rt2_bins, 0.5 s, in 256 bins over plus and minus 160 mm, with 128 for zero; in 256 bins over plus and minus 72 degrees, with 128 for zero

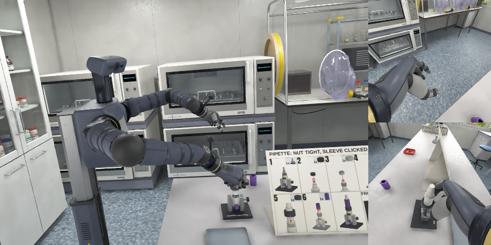R 571 -260 1029, 16 44 -88, 94 -34 0, 32, tips 15 23 124, 24 71 125, 6 70 125, -10 40 62, -21 40 56. L 610 168 1143, 53 -22 -82, -38 -92 0, 32, tips 15 -14 125, 15 -79 126, 6 -44 74, -9 -41 66, -21 -39 59. Base. Camera 358 -1232 1554, 3 97 -25, 100 -6 -8

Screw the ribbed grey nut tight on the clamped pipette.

0 128 128 128 128 129 39 209 128 121 130 128 131 129 128 131 129 128 129 125 127 129 126 128 128 128 128 128 128 169 128 128 128 128 128 128 128 128 128 128 128 128 128 128 128 128 128 128
